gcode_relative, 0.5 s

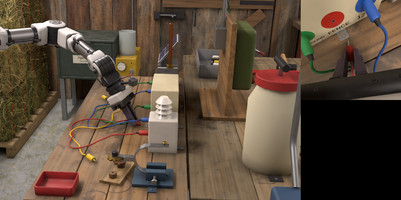R 843 -57 15, 48 -15 -86, -31 -95 0, 14. Camera 917 -1413 605, -1 94 -35, 100 2 1

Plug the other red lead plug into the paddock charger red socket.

G91 G1 X10.9 Y2.3 Z40.6 A0.0 B-0.1 C13.5 S0.3
